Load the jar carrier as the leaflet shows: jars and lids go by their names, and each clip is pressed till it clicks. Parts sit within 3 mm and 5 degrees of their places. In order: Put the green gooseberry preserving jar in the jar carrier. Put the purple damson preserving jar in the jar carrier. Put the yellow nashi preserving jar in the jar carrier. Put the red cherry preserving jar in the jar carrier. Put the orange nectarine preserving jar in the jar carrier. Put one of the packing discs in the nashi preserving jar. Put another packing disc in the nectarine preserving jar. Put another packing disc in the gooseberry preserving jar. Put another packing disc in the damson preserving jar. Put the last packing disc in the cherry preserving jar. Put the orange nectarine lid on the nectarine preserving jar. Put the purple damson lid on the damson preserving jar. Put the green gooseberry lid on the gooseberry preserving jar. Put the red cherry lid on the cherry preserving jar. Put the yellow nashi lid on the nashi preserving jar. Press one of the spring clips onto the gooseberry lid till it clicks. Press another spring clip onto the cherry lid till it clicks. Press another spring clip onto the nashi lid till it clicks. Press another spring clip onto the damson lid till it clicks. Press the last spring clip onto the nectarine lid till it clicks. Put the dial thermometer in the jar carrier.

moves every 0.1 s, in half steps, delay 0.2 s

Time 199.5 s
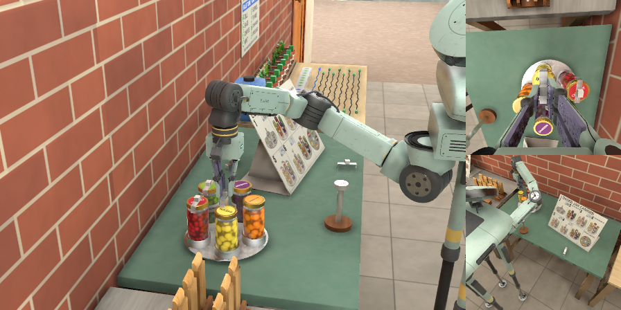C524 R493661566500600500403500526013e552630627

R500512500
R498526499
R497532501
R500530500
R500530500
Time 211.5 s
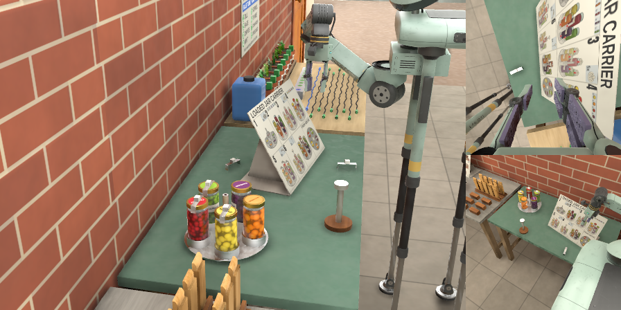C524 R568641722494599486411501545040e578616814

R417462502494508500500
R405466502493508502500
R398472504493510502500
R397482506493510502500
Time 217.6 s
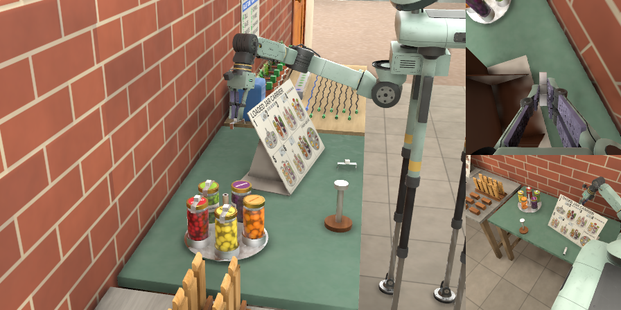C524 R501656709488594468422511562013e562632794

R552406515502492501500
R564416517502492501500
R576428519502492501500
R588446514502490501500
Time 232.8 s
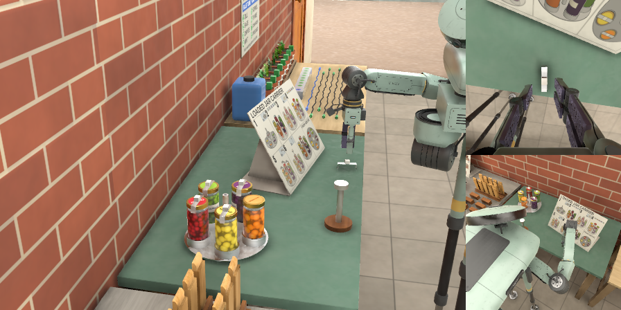C524 R597689702500600499505501600040e686644708

hold
hold
R500520500500500500496
R498540499500500500486
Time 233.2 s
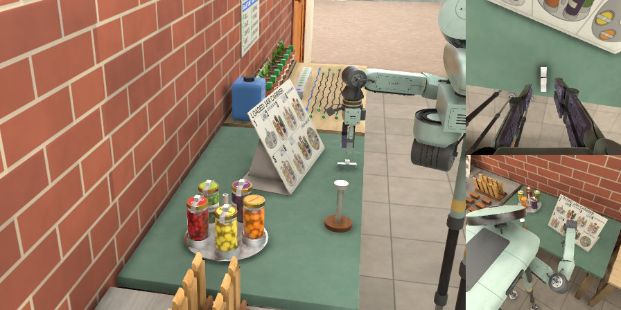C524 R597689702500600500505500600040e686644708

R498548499
R500544500
R500534500
R500524500502500501500
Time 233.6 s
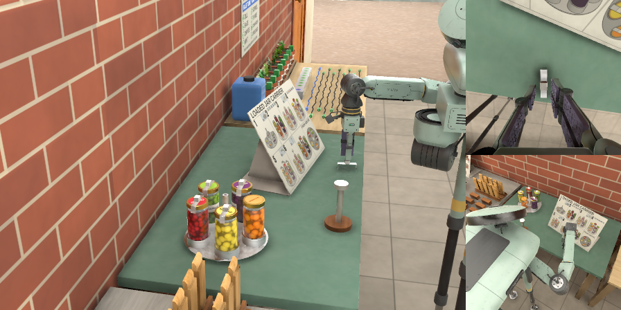C524 R597697702500600499505501600026e686647708

R500514500
hold
hold
R500500500500500500474
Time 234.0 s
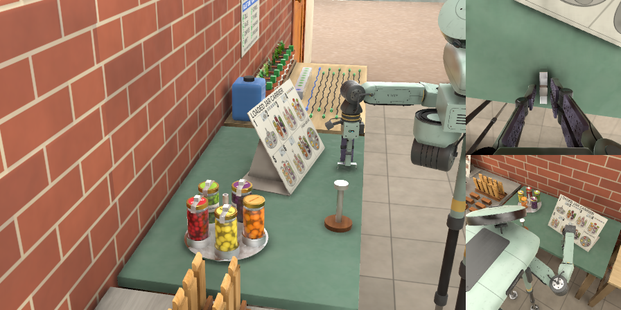C524 R597702702500600500505500600026e686650708

hold
hold
hold
hold
hold
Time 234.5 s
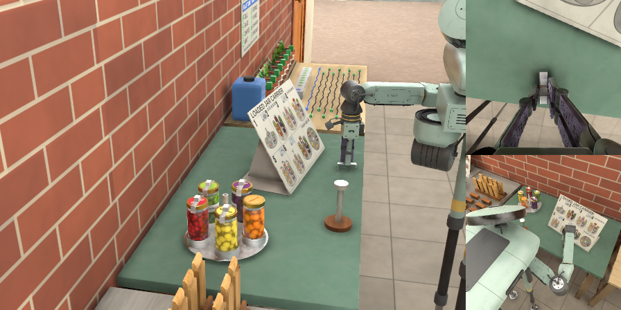C524 R597702702500600500505500600014e686650708

hold
hold
hold
hold
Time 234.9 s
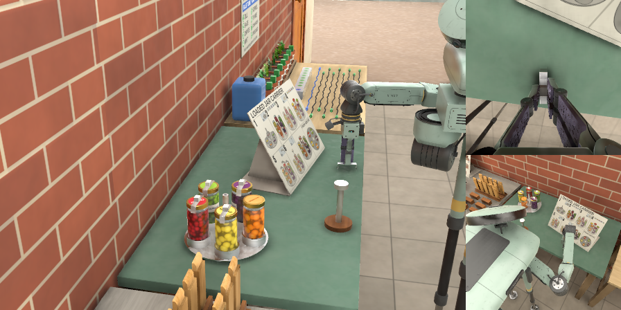C524 R597702702500600500505500600013e686650708

R494478492500496500500
R487458481500494500500
R470450456500486500500
R452454434500478500500
R441458417501474498500
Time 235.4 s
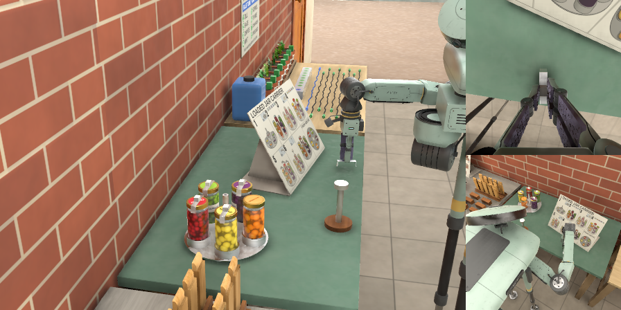C524 R595696699500600501502499600013e682646710

R438462412498472499500
R439462410497470501500
R438464412497472501500
R438466412498472499500
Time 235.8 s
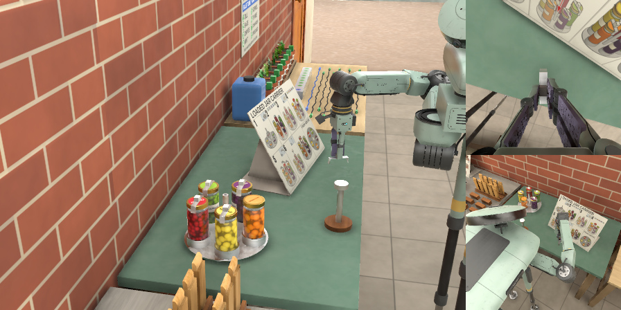C524 R584688684501600501485499599013e668639713

R437468410500472500500
R438470412499472502500
R436468412497472501500
R438468412497472501500
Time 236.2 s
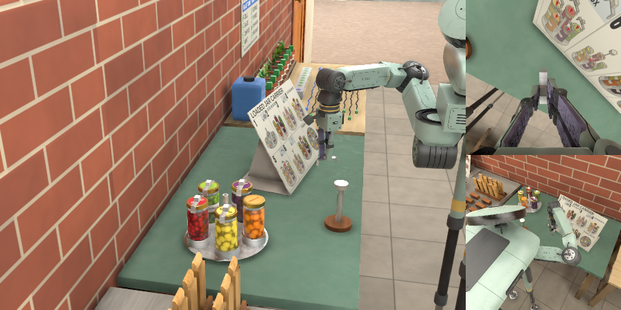C524 R569680662501600501462499592013e639629713

R437470410499472502500
R437470410500470500500
R437470410500470500500e385500454
R435470409499470502500e384514449
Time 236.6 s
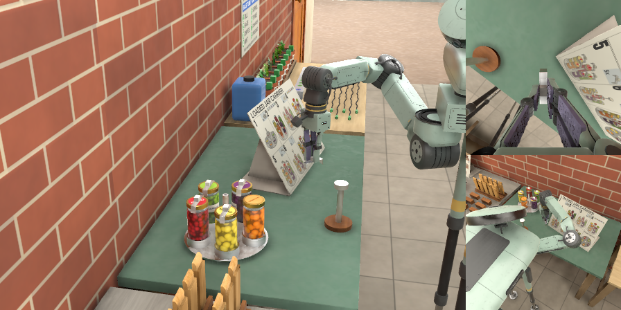C524 R557674646500600500446500584013e621625708

R435472409499472502500e395508440
R437474410499472502500
R437474410499472502500
R435476409499470502500
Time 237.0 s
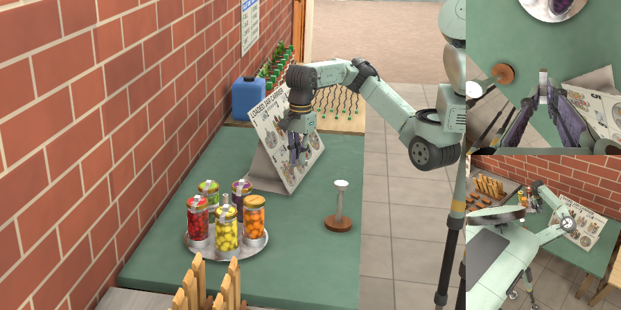C524 R542666624501600500427500568013e592624692

R435480409499470502500
R435484409499472502500
R435486409499472502500
R435494415499472502500
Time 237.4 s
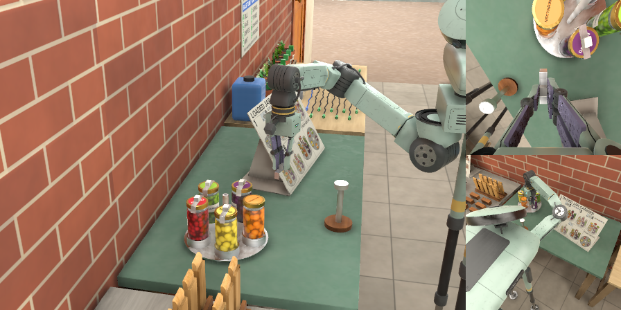C524 R530662606501600500415501553013e580623678

R436500418499472502500
R450504435499478504500
R464504455499484504500
R478502478
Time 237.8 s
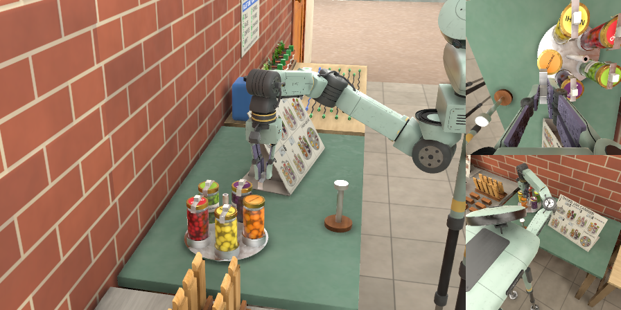C524 R517660587502600501406501534013e568624657

R489502490499496502500
hold
hold
hold
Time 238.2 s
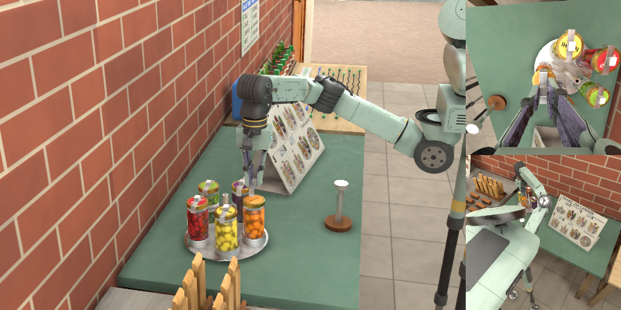C524 R511661581500600500404500526013e565625649

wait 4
R499500502
hold
R499500502
hold
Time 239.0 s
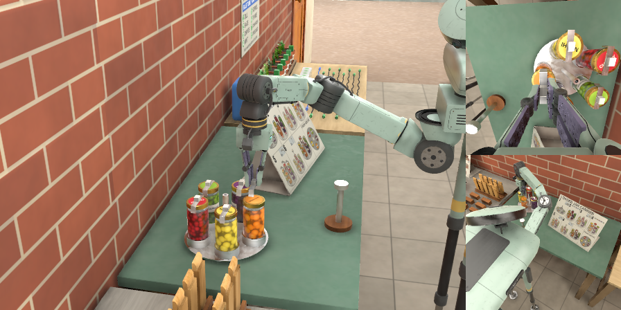C524 R511661581500600500403500526013e565625649

hold
R500512500
R498526499
R497532501
R500532500
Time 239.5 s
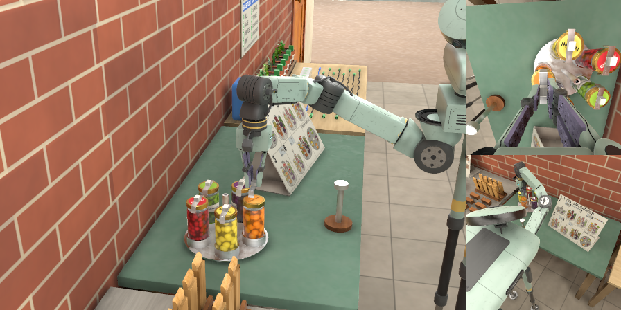C524 R511663581500600500403500526013e565625649

R503530499
R500530500
R500528500
R500526500
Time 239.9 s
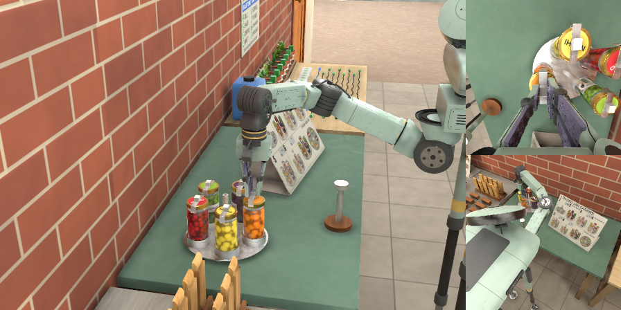C524 R511669581500600500403500526013e564628651

R500522500
R500528500
hold
hold
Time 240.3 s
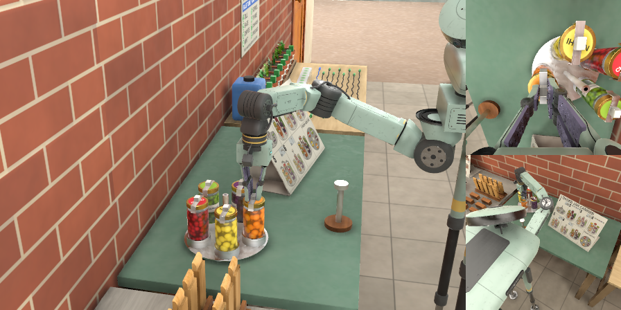C524 R511672581499600500403499526013e564630652

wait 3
R499518502
R499510502
R499504502
R499498502
R500496500
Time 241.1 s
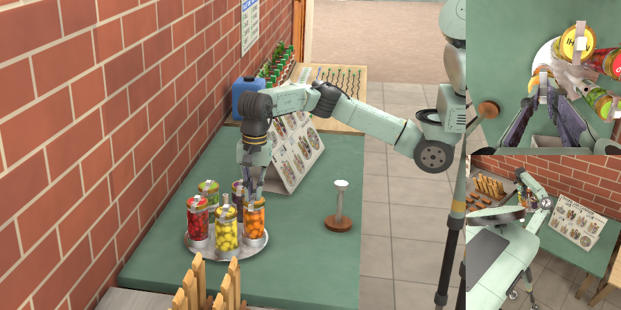C524 R511672581499600500403499526013e564630652

hold
hold
hold
hold
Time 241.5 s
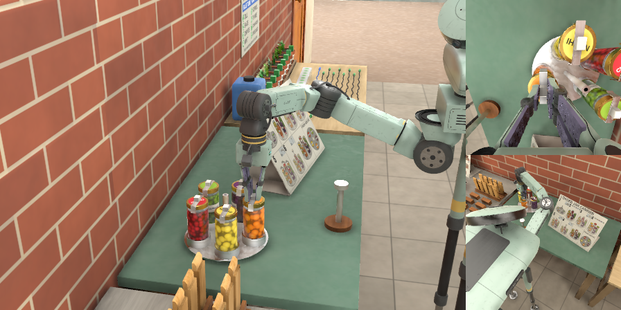C524 R511672581500600500403500526013e564630652

R500500500
R500502500500500500513
hold
R499502502
hold
R500498500
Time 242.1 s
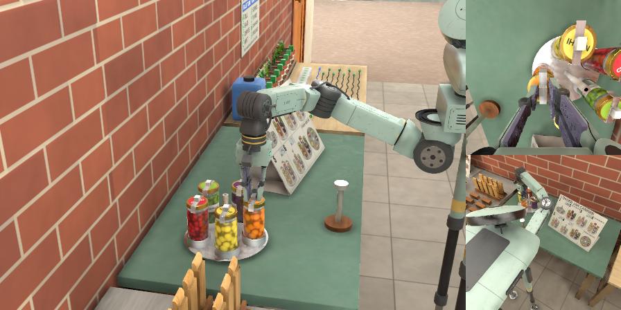C524 R511672581500600500403500526023e564630652

R502480501
R506458502500500500538
R528446509
R554446520498498499500
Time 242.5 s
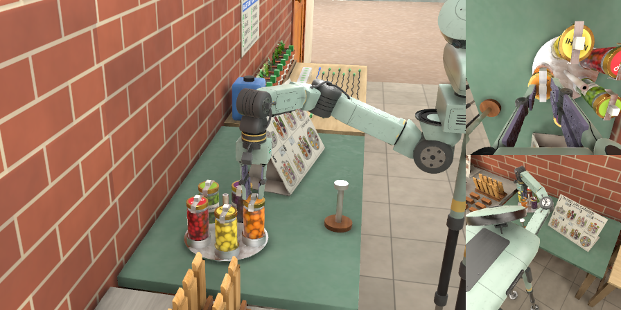C524 R511669581500600500403500526026e564629652

R576460531
R589474536496498499500
R596488536496498499500
R598498536496498499500
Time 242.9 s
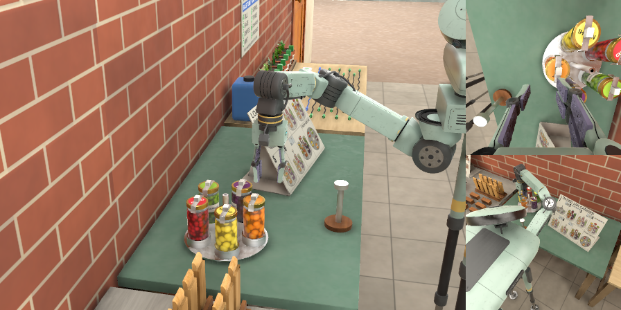C524 R524660586499600499403500525052e569624659

R596506534498498499500
R596512534496498499500
R596512536
R596512536497498497500
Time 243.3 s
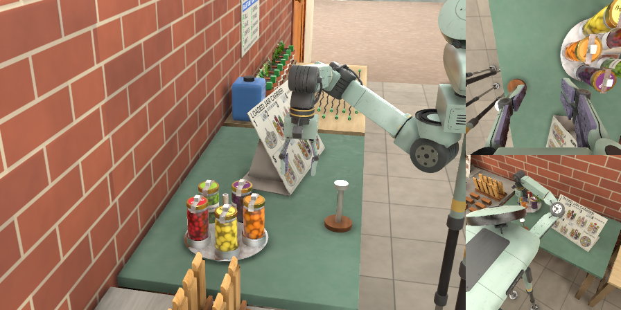C524 R547660594498600496403499523064e580623678

R594512533496496499500
R587510531
R567508526499498497500
R549506518
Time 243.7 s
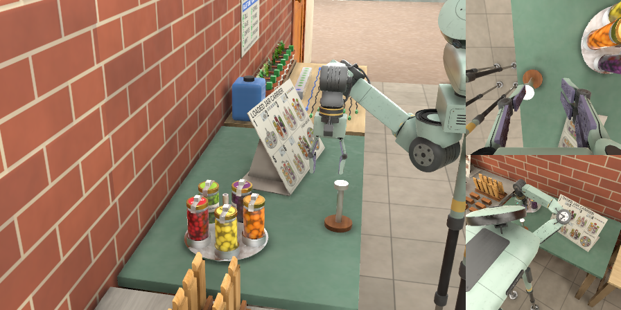C524 R564662601497600494402499522064e587624688

R528502509
R511500504
R504500501
hold
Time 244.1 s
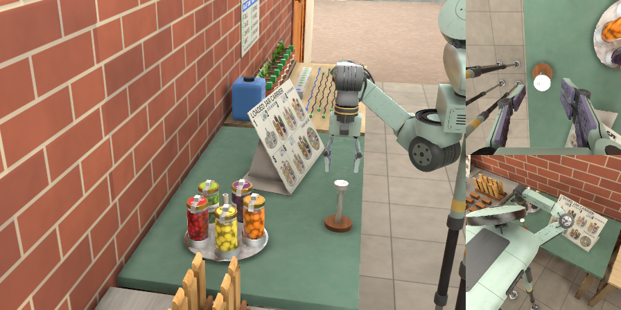C524 R573662604498600493402500521064e593626693

hold
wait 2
R500522500
R500542500500500500488
R500548500
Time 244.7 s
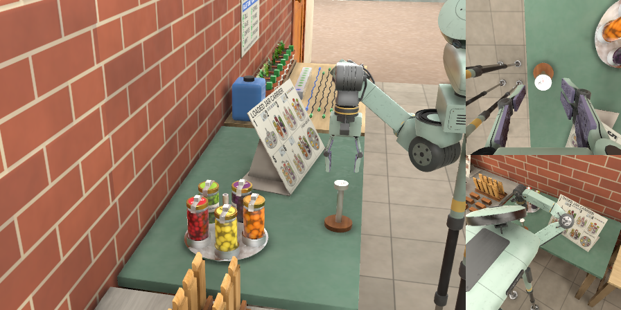C524 R573664604499600494402500521064e593627694

R500544500
R503536499
R500524500
R500512500
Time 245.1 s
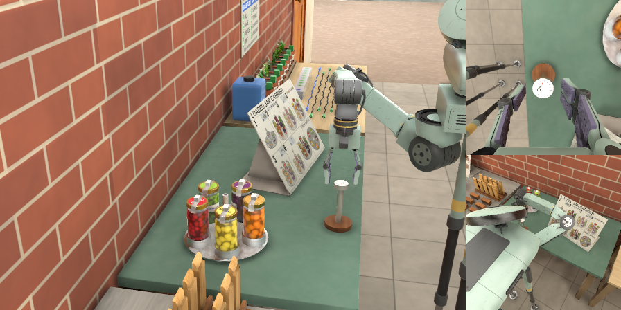C524 R573673604499600494402500521064e592630695

R500504500
hold
R500500500500500500477
hold
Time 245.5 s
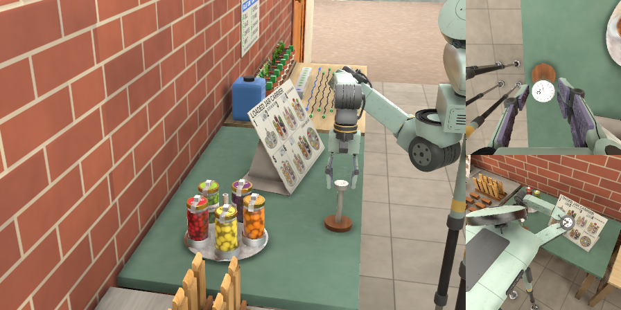C524 R574675604499600493402500521052e592631695

hold
hold
hold
hold
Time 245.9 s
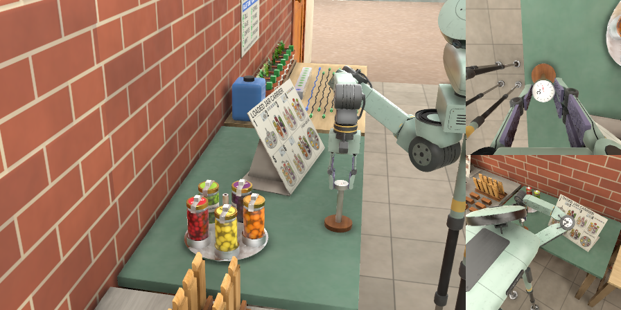C524 R574675604499600493402500521039e592631695

hold
hold
R500476500
R500448500
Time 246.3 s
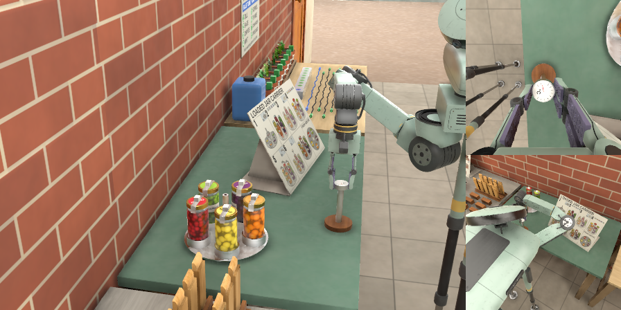C524 R573675604499600493402500521038e592631695

R500424500
R500408500
R500396500500500500500
R494394498
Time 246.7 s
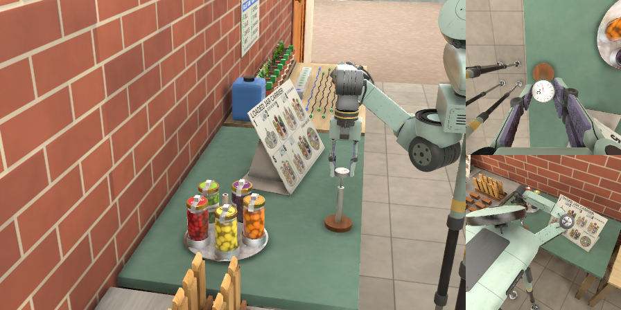C524 R573663604499600493402500521038e593627694

R466412495500502500500
R434438491500504500500
R410468487500506500500
R396484483502506501500
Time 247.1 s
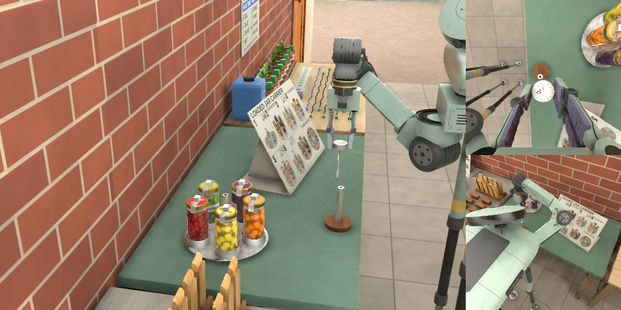C524 R569643604499600493402500522038e593618689

R392492481502506501500
R391492481501508503500
R393496480499508504500
R394498478499508504500
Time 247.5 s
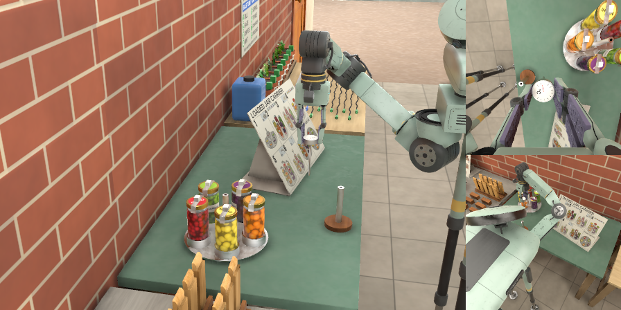C524 R547639600500600494404502526038e585615679

R394504476501506503500
R393506473501506503500
R391510473499508504500
R393512473499508504500
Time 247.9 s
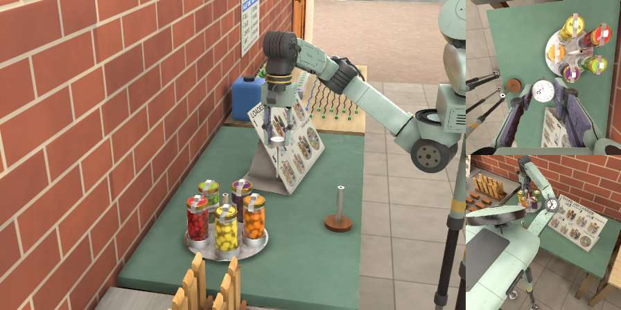C524 R525639595500600494405502531038e577615666

R399514473501508503500
R404516473501506503500
R421514476501504504500
R444510486501504504500
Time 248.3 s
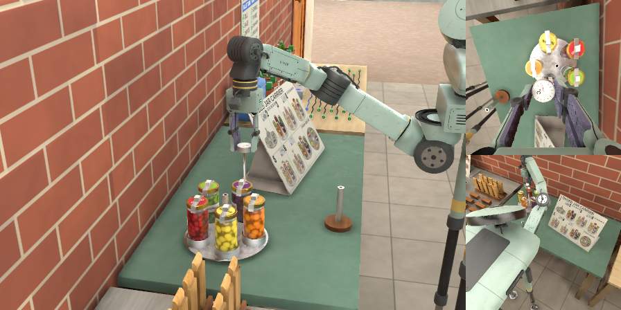C524 R500641589499600493407502537038e567619641

R469504492
R487504496
hold
R497502501
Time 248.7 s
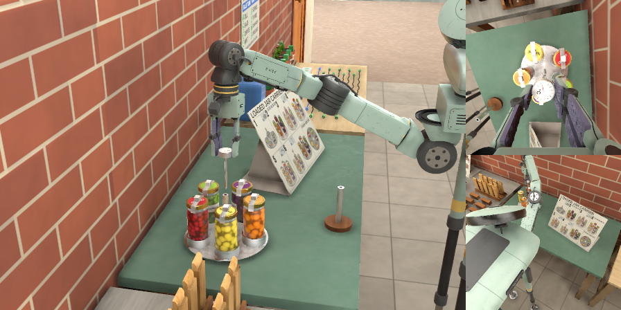C524 R493642586498600493408501538038e565620631

hold
hold
hold
R500506500
R502512501
